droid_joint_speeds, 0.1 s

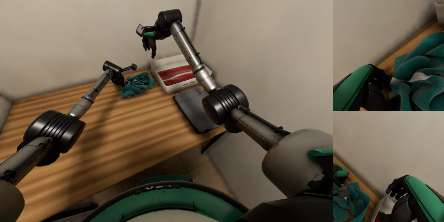R joints 64 -1 -25 64 24 -67 -1, 721 4 234, 21 11 -97, 86 44 24, 46, tips 15 16 124, 21 77 125, 4 77 125, -13 78 122, -28 80 109. L joints 58 12 -38 47 10 -60 43, 726 204 23, 2 2 -100, -95 -32 -2, 33, tips 15 -23 124, 21 -71 126, 4 -71 126, -13 -71 121, -28 -74 109. Torso joints 281. Base. Head -7 49. Camera 139 -9 526, 57 -8 -82, -12 -99 1

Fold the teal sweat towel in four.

[0.00, 0.00, 0.00, 0.00, 0.00, 0.00, 0.00, 0.52, 0.000, 0.000, 0.000, 0.000, 0.000, 0.000, 0.000, 0.000, 0.000, 0.000, 0.000, 0.000, 0.000, 0.000, 0.000, -0.05, 0.03, 0.01, 0.07, 0.01, 0.05, -0.02, 0.66, 0.000, 0.000, 0.000, 0.000, 0.000, 0.000, 0.000, 0.000, 0.000, 0.000, 0.000, 0.000, 0.000, 0.000, 0.000, 0.000, 0.000, 0.000, 0.00, 0.00, 0.00]
